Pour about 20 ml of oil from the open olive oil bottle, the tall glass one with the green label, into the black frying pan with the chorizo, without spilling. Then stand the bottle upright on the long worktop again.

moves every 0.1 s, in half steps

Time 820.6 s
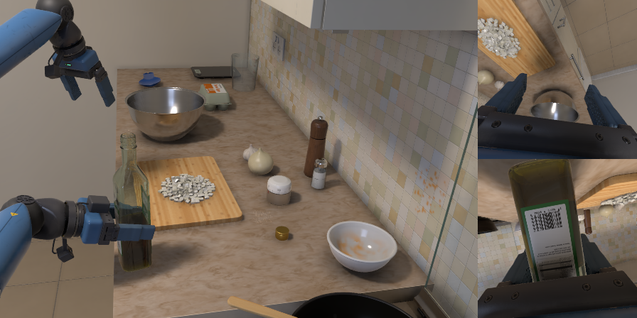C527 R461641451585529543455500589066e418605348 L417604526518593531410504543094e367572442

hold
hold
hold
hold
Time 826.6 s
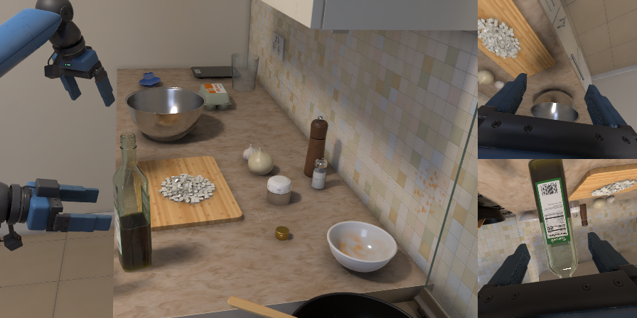C527 R442627441585530543455500589094e415607339 L417604526518593531410504543094e367572442

R455450478
R475466487
R489482495
hold
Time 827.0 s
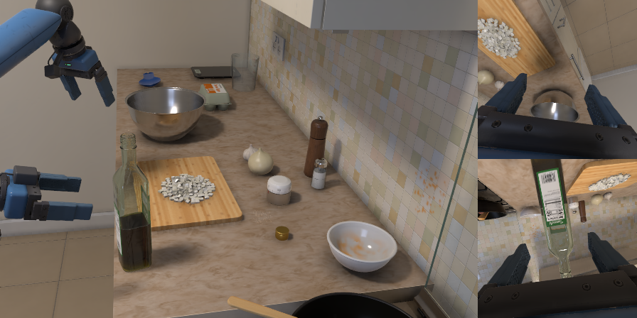C527 R435619438585530543455500589094e414607338 L417604526518593531410504543094e367572442

R500498500
hold
hold
hold
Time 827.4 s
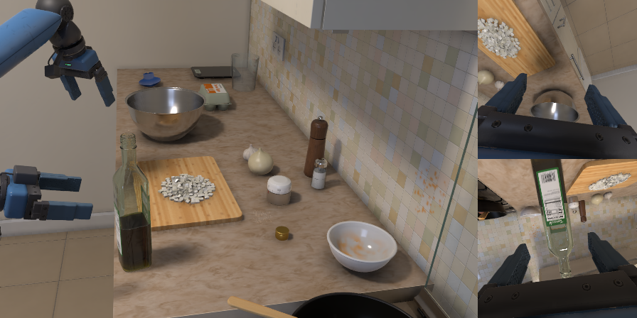C527 R435619438585529543455500589094e414607338 L417604526518593531410504543094e367572442

hold
R500500500
hold
hold
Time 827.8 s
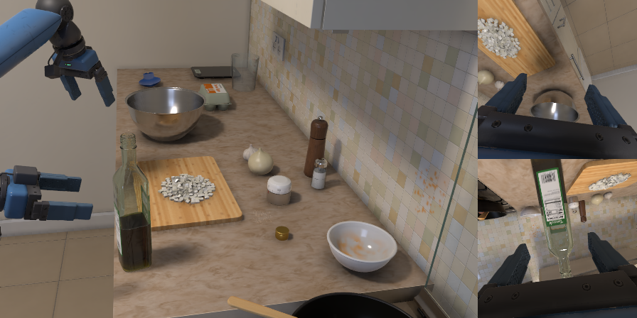C527 R435620438585529543455500589094e414607338 L417604526518593531410504543094e367572442

hold
hold
hold
hold
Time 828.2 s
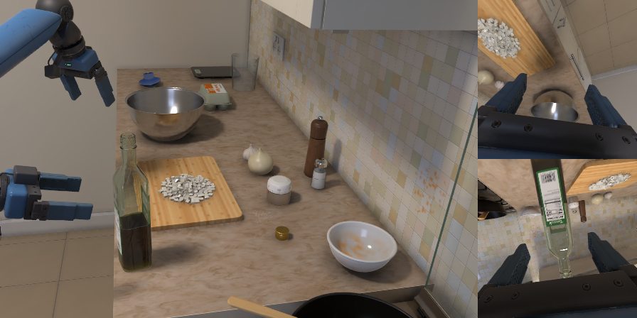C527 R435619438585529543455500589094e414607338 L417604526518593531410504543094e367572442

hold
hold
hold
hold
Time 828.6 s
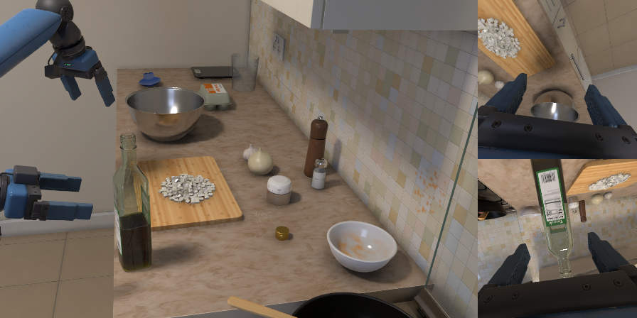C527 R435619438585529543455500589094e414607338 L417604526518593531410504543094e367572442

hold
hold
hold
hold
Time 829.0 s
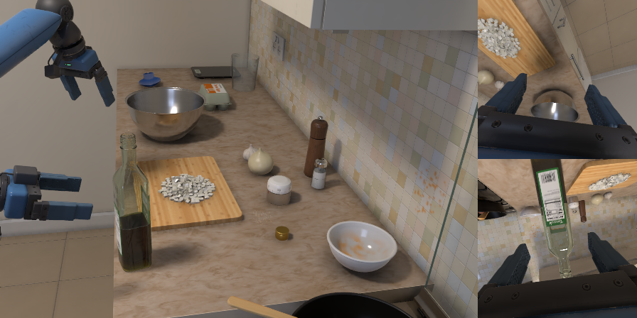C527 R435619438585529543455500589094e414607338 L417604526518593531410504543094e367572442

hold
hold
hold
hold
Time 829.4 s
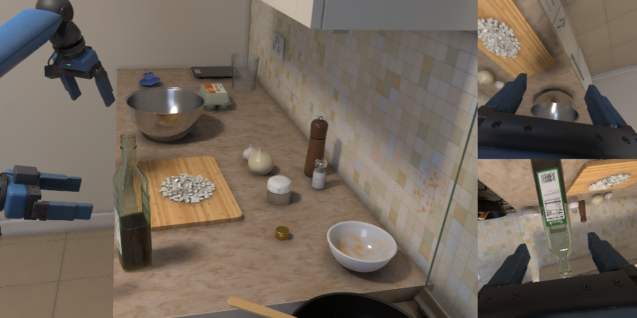C527 R435619438585529543455500589094e414607338 L417604526518593531410504543094e367572442

hold
hold
hold
hold
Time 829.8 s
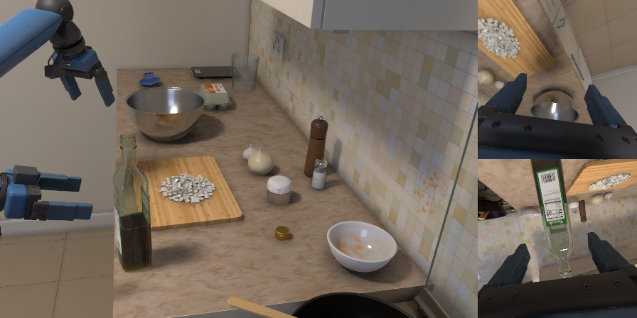C527 R435619438585529543455500589094e414607338 L417604526518593531410504543094e367572442

done
